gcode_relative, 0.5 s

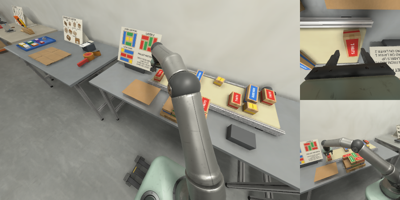R 619 458 82, 41 4 -91, -9 100 1, 68. Base. Camera -1 189 550, 55 32 -78, 50 -86 0

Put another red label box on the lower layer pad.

G91 G1 X3.9 Y9.3 Z-2.0 A-0.4 B-0.6 C-0.1 S67.8
